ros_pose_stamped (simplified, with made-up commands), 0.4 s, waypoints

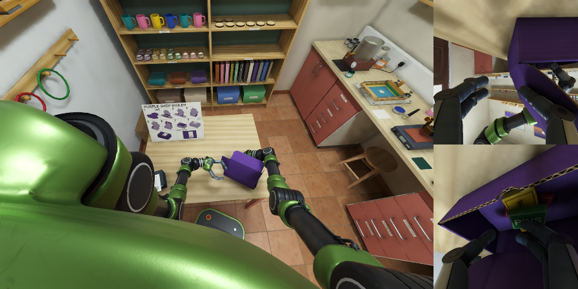R 495 22 870, -38 34 -86, -46 -88 -13, 37, tips 0 -25 145, 12 34 148, -12 24 146. L 398 105 917, -3 -94 -34, 99 -8 13, 50, tips 0 30 144, 12 -37 147, -12 -37 147. Base. Camera 92 27 1812, 47 19 -86, 38 -93 0
right_pose: {position: {x: 0.4950, y: 0.0217, z: 0.8700}, orientation: {x: -0.940, y: 0.216, z: 0.233, w: 0.125}}
right_gripper: {position: 0.0368}
right_thumb: {thumb_x: 0.0000, thumb_y: -0.0251, thumb_z: 0.1454}
right_index: {index_x: 0.0115, index_y: 0.0337, index_z: 0.1475}
right_middle: {middle_x: -0.0115, middle_y: 0.0238, middle_z: 0.1465}
left_pose: {position: {x: 0.3982, y: 0.1048, z: 0.9168}, orientation: {x: 0.625, y: 0.528, z: -0.384, w: 0.428}}
left_gripper: {position: 0.0503}
left_thumb: {thumb_x: 0.0000, thumb_y: 0.0304, thumb_z: 0.1445}
left_index: {index_x: 0.0115, index_y: -0.0369, index_z: 0.1467}
left_middle: {middle_x: -0.0115, middle_y: -0.0371, middle_z: 0.1468}
base: {forward: 0.0000, left: 0.0000, turn_left: 0.000}

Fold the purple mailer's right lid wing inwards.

right_pose: {position: {x: 0.4874, y: 0.0222, z: 0.8605}, orientation: {x: -0.938, y: 0.215, z: 0.238, w: 0.133}}
right_gripper: {position: 0.0377}
right_thumb: {thumb_x: 0.0000, thumb_y: -0.0247, thumb_z: 0.1451}
right_index: {index_x: 0.0115, index_y: 0.0345, index_z: 0.1506}
right_middle: {middle_x: -0.0115, middle_y: 0.0244, middle_z: 0.1466}
left_pose: {position: {x: 0.3989, y: 0.0977, z: 0.9178}, orientation: {x: 0.618, y: 0.535, z: -0.391, w: 0.423}}
left_gripper: {position: 0.0674}
left_thumb: {thumb_x: 0.0000, thumb_y: 0.0478, thumb_z: 0.1461}
left_index: {index_x: 0.0115, index_y: -0.0373, index_z: 0.1467}
left_middle: {middle_x: -0.0115, middle_y: -0.0374, middle_z: 0.1469}
base: {forward: 0.0001, left: -0.0002, turn_left: 0.000}
